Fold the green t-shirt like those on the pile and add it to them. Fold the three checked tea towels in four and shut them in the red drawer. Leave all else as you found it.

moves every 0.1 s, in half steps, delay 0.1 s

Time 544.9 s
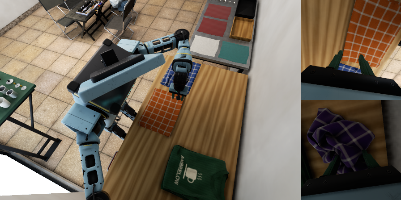C560 R521753195524597490463500407068e441681234 L535726382503600499407503536050e541665460

hold
hold
R500500500500500500490
hold
hold
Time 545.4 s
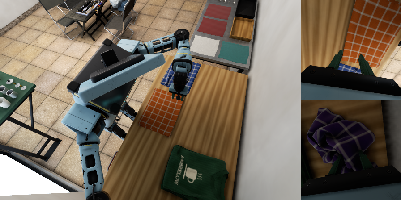C560 R521753195524596490463500407048e441681234 L535726382503600499407503536050e541665460

hold
R500500500500500500490
hold
hold
hold
R500500500500500500490
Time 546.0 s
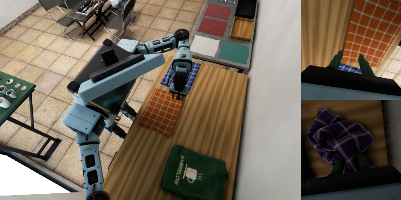C560 R521753195524596490463500407038e441681234 L535726382503600499407503536050e541665460

hold
hold
hold
R500500500500500500490
hold
hold
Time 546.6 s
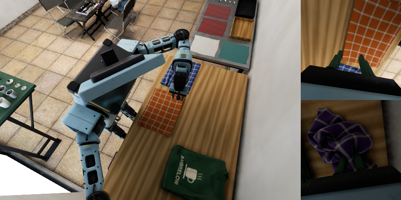C560 R521753195524596490463500407018e441681234 L535726382503600499407503536050e541665460

hold
R500500500500500500491
hold
R500500500500500500495
hold
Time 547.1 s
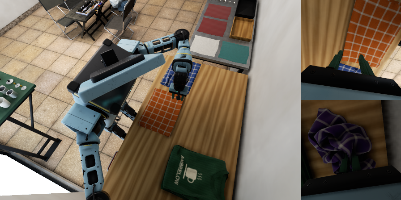C560 R521753195524596490463500407005e441681234 L535726382503600499407503536050e541665460

hold
hold
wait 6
R500480500
R500458500
R499446502500500497500
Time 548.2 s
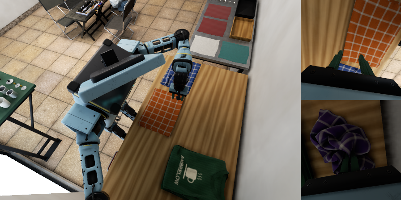C560 R521750195524596490463500407005e440681233 L535726382503600499407503536050e541665460

R500442503500500497500
R500434503498500496500
R499430504498500496500
R496424505498500496500
R498420506501500496500e486468495
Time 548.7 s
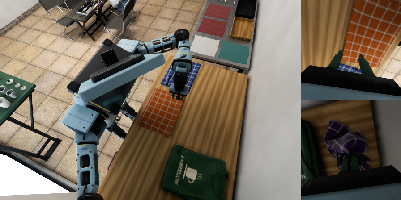C560 R521732196528595488463499407005e435675232 L535726382503600499407503536050e541665460

R498414506501500496500
R499412509498500496500
R497410508496500495500
R496410509497500493500
R495408511499500492500
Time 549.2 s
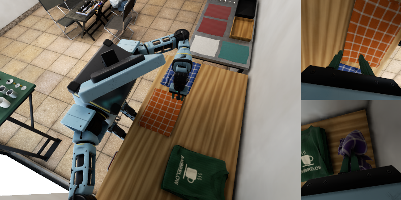C560 R520708198532594487463500407005e431667231 L535726382503600499407503536050e541665460

R493406513497500490500e483472500
R492408514495500489500e483470500
R491406516495500489500
R490408517495500489500
R490408517495500489500
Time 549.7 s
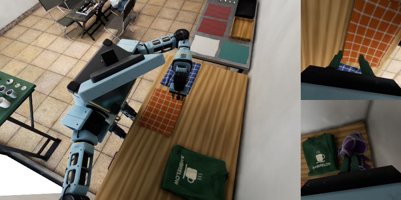C560 R518682202541590484463500407005e426660231 L535726382503600499407503536050e541665460

R490410517495500489500
R492412519495500489500
R493418517495500489500
R494420515495500489500e498472506
R495422514495500489500
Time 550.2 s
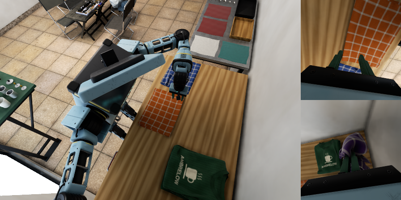C560 R515658207550584480463500407005e425654232 L535726382503600499407503536050e541665460

R495428514497500490500
R495434514497500490500
R496438512497500490500
R496448509496500492500
R496456509497500493500
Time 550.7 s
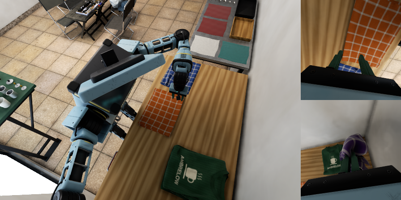C560 R514639210558578477463500407005e426648233 L535726382503600499407503536050e541665460

R498474506
R500490503
R500500500498500499500
hold
R500500500
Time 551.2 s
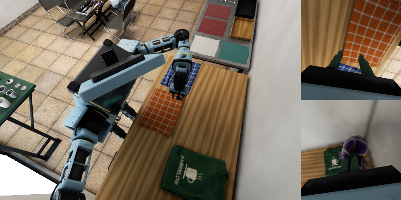C560 R513634211560576476463499407005e426646234 L535726382503600499407503536050e541665460

hold
hold
hold
hold
hold
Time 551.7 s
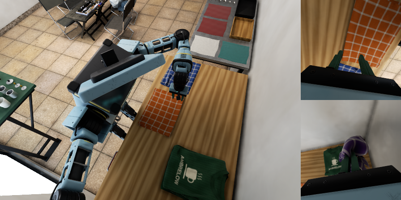C560 R513634211560576476463500407005e426646234 L535726382503600499407503536050e541665460

hold
hold
hold
hold
hold
hold
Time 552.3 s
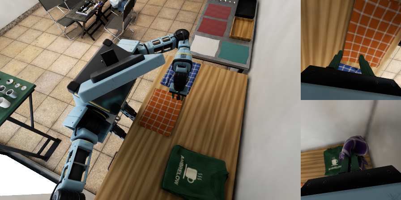C560 R513634211560576476463500407005e426646234 L535726382503600499407503536050e541665460

hold
hold
R512500518500498500500 L503496510499498502500
R525500538501496498500e508494503 L504490518497494500500
R534500549501496498500e514490505 L507488525494492501500
R534500552500494500500e520488507 L508486526496490502500
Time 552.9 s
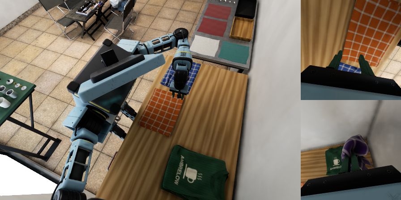C560 R517634217561576477465500406005e427645234 L536724385503600497406504533050e540665462

R538504557498494499500 L507486527496490502500
R540502561500494497500 L507484527496490502500
R544504566500492497500 L508484530493490503500
R546504570500492497500 L509484531493488503500
R548504574500492497500 L510484534495488504500
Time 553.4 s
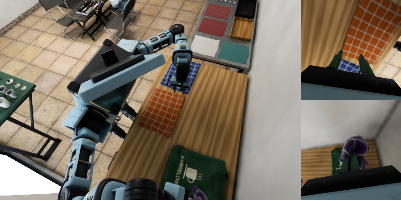C560 R528635233563575480470500404005e434643236 L538720393501600492403503523050e535665473

R547506576501492498500e535484516 L511482533495488504500
R550508578501492498500 L511482533493486503500
R550508581500492497500 L510484534494486501500
R552514585498492499500 L508486533493486503500
R551514586500492500500 L509486531493486503500
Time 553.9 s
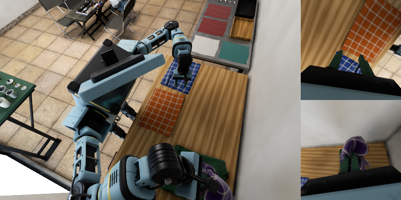C560 R542637255565574485477500403004e445640241 L541715402500599487401502510050e527665484

R552518589500492500500e552490530 L511486530492488501500
R553522590500492500500e550488533 L509486529489488502500
R554528593501490498500e553492536 L510486527487490501500
R552532592501490498500 L510488527487492498500
R552536589500492500500 L508488526487492498500
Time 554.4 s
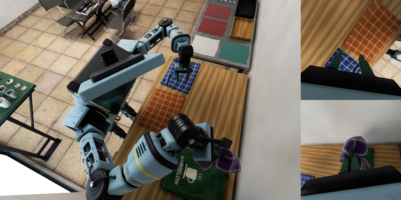C560 R557644280566574490485500401004e460638250 L543711410501597477400501499050e517666494

R548536587500492500500 L510488524486490499500
R546540580500492500500e547504541 L510490524486492499500
R545542577501492498500 L508490523487492498500
R542542572500492500500 L508488520487492498500
R538546564500492500500 L508490520487492498500
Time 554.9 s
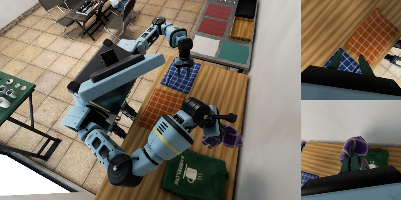C560 R570655303567574495492500400004e475639261 L546708417505593464400502491050e506668502

R536550560500492500500 L508492520486492499500
R532556555500492500500 L509492519486492499500
R530560551500494500500e531520532 L508492516487492498500
R529564545499494502500 L507492515488494499500
R524564542500494503500 L505494514491494499500
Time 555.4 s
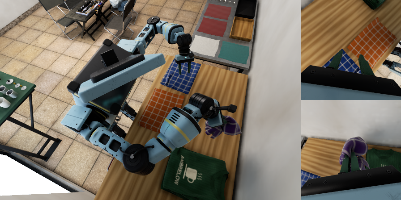C560 R580670319566575499498500400004e485645271 L548706422509588453401501483050e497670507

R522564538502494501500 L503496512491494499500
R519560531500494500500 L503496510491494499500
R518556530500496500500 L505496511491494499500
R516552526500496500500e516518522 L504498508491496499500
R512546521500496500500e511514515 L503498507493496500500
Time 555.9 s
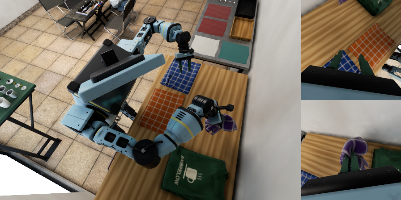C560 R586687328565576502503500400004e491654278 L549705425513583446403501478050e490671510

R506526512e507514507
hold
hold
hold
R500500500
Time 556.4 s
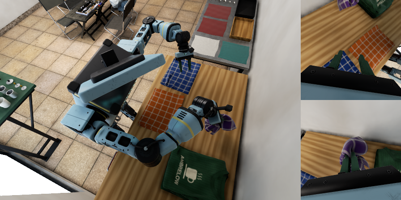C560 R587692330565576503504500400004e493657280 L549704425514582445403500476050e489672510

hold
hold
hold
hold
hold
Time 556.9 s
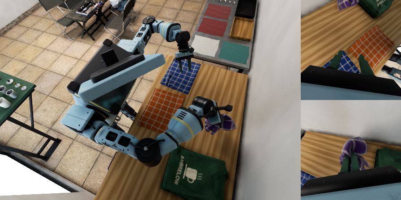C560 R587692330565576503504500400004e493657280 L549704425514582445403500476050e489672510

hold
hold
hold
hold
hold
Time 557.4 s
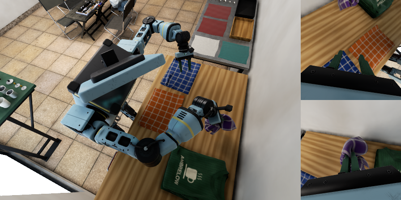C560 R587692330565576503504500400004e493657280 L549704425514582445403500476050e489672510

hold
hold
hold
hold
hold
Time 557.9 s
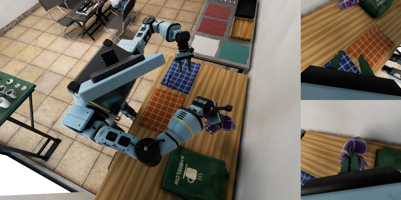C560 R587692330565576503504500400004e493657280 L549704425514582445403500476050e489672510

hold
hold
hold
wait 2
R500514507499500504500
R499530514500500507500
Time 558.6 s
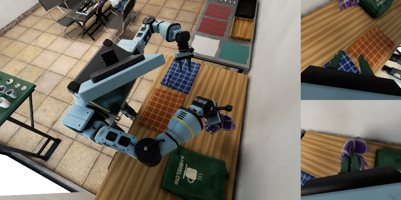C560 R587692330565576503504500400004e493657280 L549704425514582445403500476050e489672510

R499542522500500507500
R498548523500500507500
R495554521500500507500
R492558521499500509500
R489562519500500510500e507522515
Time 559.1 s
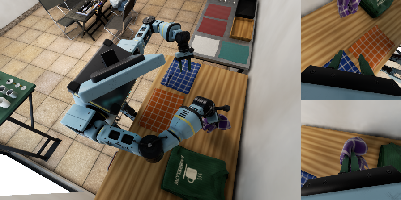C560 R586703335559581502504500400004e495662284 L549704425514582445403500476050e489672510

R483564520499500512500e507522515
R479568519499498512500e505526511
R476568520499498512500
R476564520501500513500
R474566518501500513500
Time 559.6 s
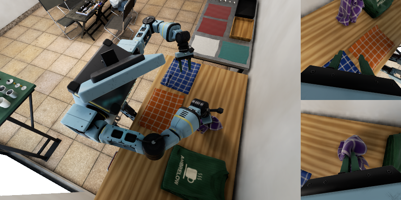C560 R582721341550586502505500400004e497669288 L549704425514582445403500476050e489671510

R474562516499500512500
R474560516498500513500
R474552516499500512500
R476546512500500510500e500516507
R477542511500500510500
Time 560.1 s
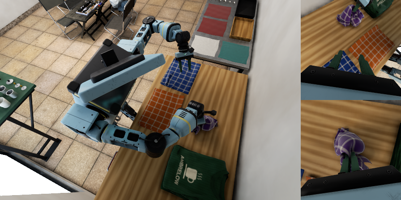C560 R575738345540592501504500400004e498678292 L549704425514582445403500476050e489671510

R481532509499500509500
R489518505
R496506502
hold
hold
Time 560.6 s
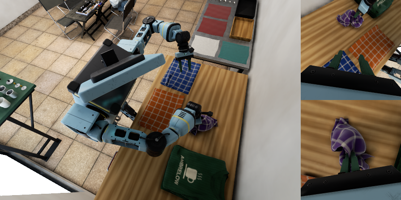C560 R571746347534594501504499400004e498681294 L549704425514582445403500476050e489671510

R500500500502500501521
hold
R501500498
hold
R500500500500500500525
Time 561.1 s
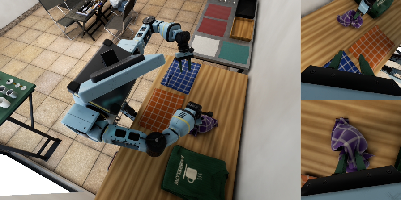C560 R571746347534594501504500400025e498681294 L549704425514582445403500476050e489671510

hold
hold
hold
R500496500
R497474493500502503500
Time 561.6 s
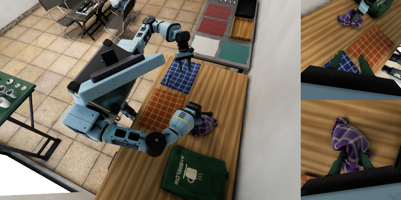C560 R571746347534594501504500400050e498681294 L549704425514582445403500476050e489671510

R498446486500504507500
R497434483499504509500
R497432483499504509500e501458496
R497434483500504510500e500458497
R497432483500504510500
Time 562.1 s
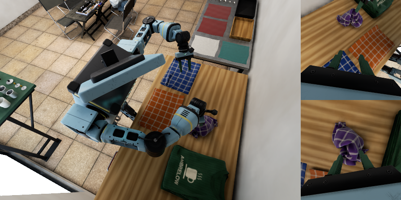C560 R570730344528596500501500400050e498673292 L549704425514582445403500476050e489672510

R497432483499504509500
R497436483500506507500
R498460489501504506500
R499486494
R500500500
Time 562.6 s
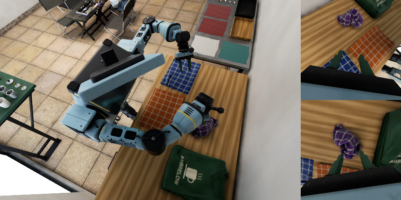C560 R569715340521598500497500400050e498665292 L549704425514582445403500476050e489671510

hold
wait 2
B498501498
B493505492
B485510483
B476516474
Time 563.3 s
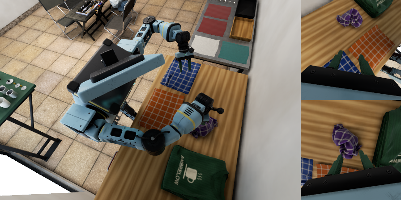C560 R568716339521598500496500400050e496665292 L549705425513582445403500477050e489671511

B468522465
B461527457
B456531451
L500500503 B452534446
B450536442
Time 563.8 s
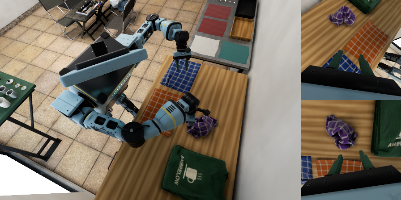C560 R549715339521598497482500402050e472665302 L543704426505582443400500491050e496671519

B448538440
B447539439
B448538440
B450536443
B454533448
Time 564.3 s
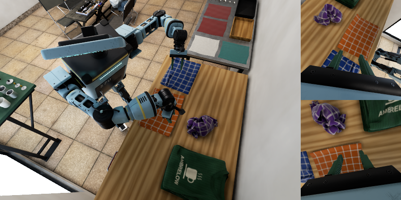C560 R520715343519598492460500408050e436665325 L534704430492582444401500514050e509671531

B458530452
B463526458
B470521466
B478515475
B486509484
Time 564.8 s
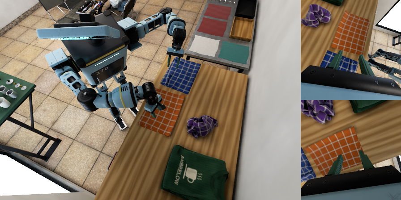C560 R499715351518598488445500417050e413665347 L527704434482582446405500531050e520671538

B494503493
hold
hold
hold
hold
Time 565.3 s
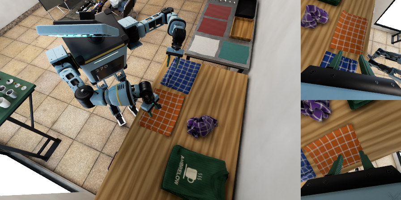C560 R495715351517598488442500418050e409665351 L526704434481582446406500534050e522671538

hold
hold
hold
R475500490499494502500
R449500478497486500497
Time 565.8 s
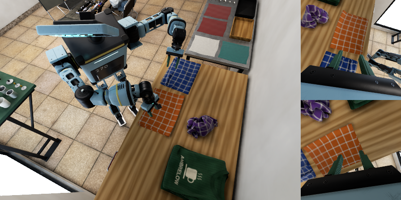C560 R495715352517598488443500418050e409665351 L526704434481582446406500534050e522671538

R432500471496482502500
R426502469498482503500
R423502467498480503500e427496457
R420502464496478505500e422496461
R415502464496476505500e417498465
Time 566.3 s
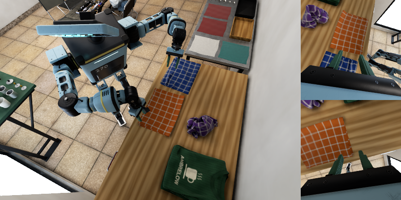C560 R475716343518598487459496409047e392665339 L526705434481582446406500534050e522671538

R414504462496474505500e413500470
R410504460495472504497e408504473
R412504461495472504500e411502480
R415506461496472505500e416502486
R419504459494470505500
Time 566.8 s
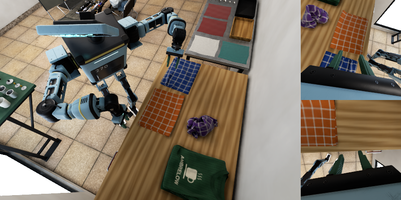C560 R451717333518598487484490402044e367665331 L526704434481582446406500534050e522671538

R422508458494470505500
R429506459494470505496
R435508460494468505500
R442510461495468504500
R452512460493468503500
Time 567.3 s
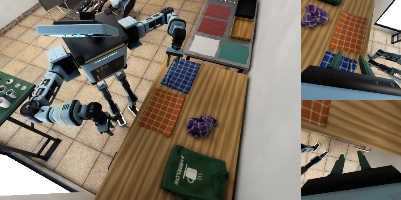C560 R430719321518597486514484402040e346667331 L526704434481582446406500534050e522671538

R459514461490468500500e453504508
R465518463487468498500e451504509
R467524464486468495497e452510512
R469532465486468495500
R471536465486468495500
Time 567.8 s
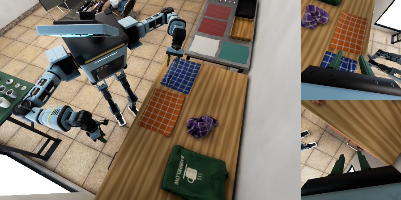C560 R420724311524595482543473414037e332669333 L526704434481582446406500534050e522671538

R473542468488468496500
R475544470489468495500
R478546472489470495500
R482550474488472496500
R484550478488472496497
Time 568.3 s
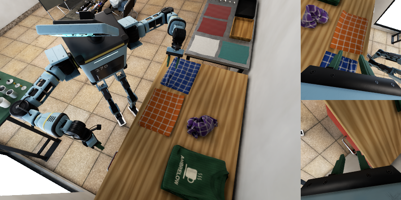C560 R413736302534592480564462434037e322675337 L526704434481582446406500534050e522671538

R487550481489474495500
R490548480489476495500
R490546483491476496500
R493544485492478497500
R497542488492480497500
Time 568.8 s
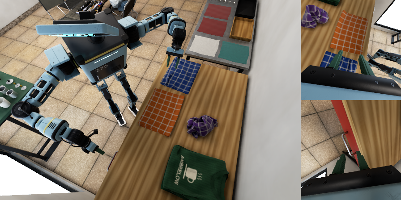C560 R410750297542589481577454455034e319680338 L526704434481582446406500534050e522671538

R500538490492482497500e504508498
R499532492492486497500
R499518494497492498500
hold
hold
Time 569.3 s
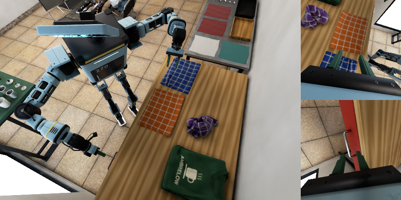C560 R409758295547586482580450468034e320683338 L526704434481582446406500534050e522672538

hold
R504516498498500499500
R507534493
R510546493500500497500
R513550492498500496497
R513556492498500496500
